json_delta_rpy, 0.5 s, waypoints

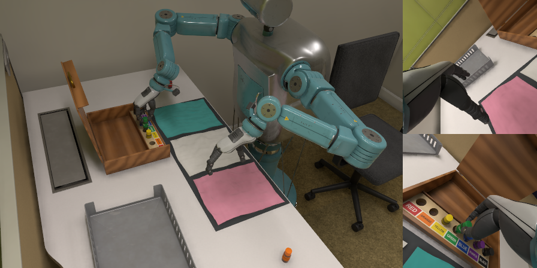R 571 -89 91, 0 0 -100, 100 1 0, 5, tips 15 33 124, 15 62 125, 7 44 63. L 447 350 201, 0 0 -100, -100 0 0, 96, tips 15 12 123, 21 -106 124, 4 -106 125. Base. Camera 865 978 955, -35 -68 -65, -91 42 5

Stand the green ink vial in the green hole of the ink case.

{"right": {"position": {"x": 0.8, "y": 0.0, "z": -8.4}, "rotation": {"roll": 0.0, "pitch": -0.4, "yaw": -0.2}, "grip": 0.00, "thumb": {"thumb_x": 1.2, "thumb_y": 12.8, "thumb_z": -4.0}, "index": {"index_x": 2.0, "index_y": -12.7, "index_z": -4.0}, "middle": {"middle_x": -0.1, "middle_y": 0.0, "middle_z": -0.1}}, "left": {"position": {"x": 0.3, "y": 0.1, "z": -0.1}, "rotation": {"roll": -0.1, "pitch": 0.0, "yaw": 0.1}}, "base": {"forward": 0.3, "left": -0.1, "turn_left": 0.0}}
